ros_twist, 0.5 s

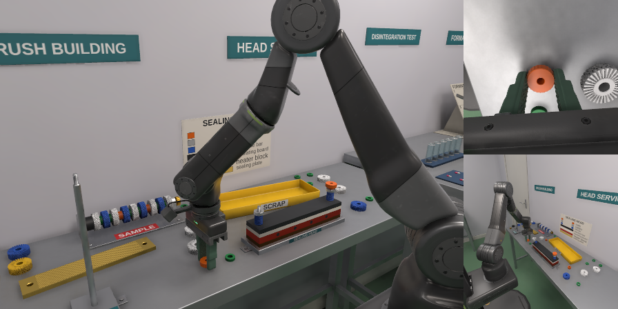R 451 254 798, 0 0 -100, 100 4 0, 31. Base. Camera -174 582 1283, 80 -51 -30, -54 -84 0

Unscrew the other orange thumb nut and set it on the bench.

twist: {linear: {x: 0.000, y: 0.000, z: 0.012}, angular: {x: 0.00, y: 0.00, z: -0.06}}
gripper: {position: 0.048}
cmd_vel: {linear: {x: 0.000, y: 0.000}, angular: {z: 0.000}}
